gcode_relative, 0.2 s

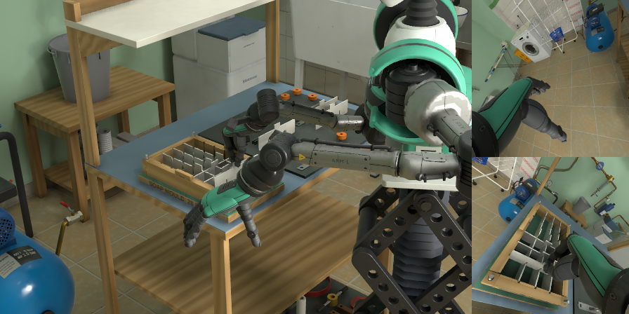R 451 -129 913, 3 -3 -100, 81 -59 4, 0, tips 15 38 124, 17 51 126, 7 45 65, -10 42 57, -22 41 52. L 336 449 1069, 0 0 -100, -100 0 0, 96, tips 15 12 123, 21 -106 124, 4 -106 125, -13 -107 122, -28 -104 102. Base. Camera 46 1548 1833, 21 -86 -47, -98 -22 -3

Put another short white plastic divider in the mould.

T1 G91 G1 X0.3 Y0.4 Z-12.0 A-0.1 B-0.2 C0.0 S0.5
